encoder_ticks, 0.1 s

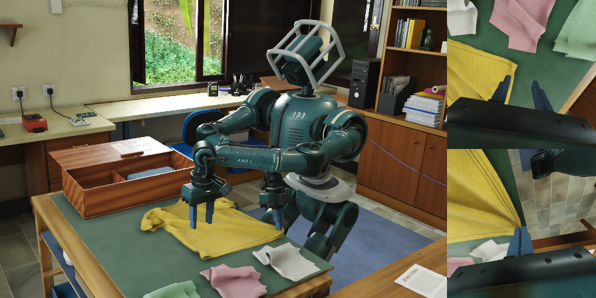R joints 79 -7 -98 97 72 -67 17, 294 187 42, 2 32 -95, -100 1 -1, 2. L joints 90 22 -83 51 88 -94 -59, 615 192 153, 0 -4 -100, 100 3 0, 44. Torso joints 345. Base. Camera 1245 1151 764, -56 -76 -32, -81 58 3
2948,1971,936,3153,2870,1280,2242,2,3075,2301,1101,2632,3051,974,1377,44,345,0,0,2048

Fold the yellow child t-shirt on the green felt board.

2948,1971,936,3152,2870,1281,2241,1,3067,2304,1101,2643,3048,980,1383,44,345,0,0,2048
